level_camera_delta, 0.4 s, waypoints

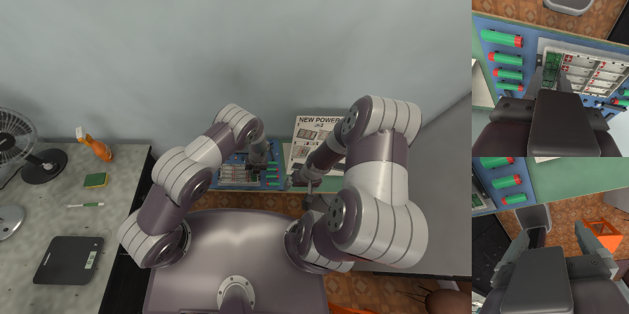R 260 730 275, 0 100 0, 100 0 -2, 94. L 87 801 381, 0 100 0, -100 0 2, 32. Base. Camera 1731, 0 86 50, 100 0 0

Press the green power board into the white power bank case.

L500501500500500500468 B500500500
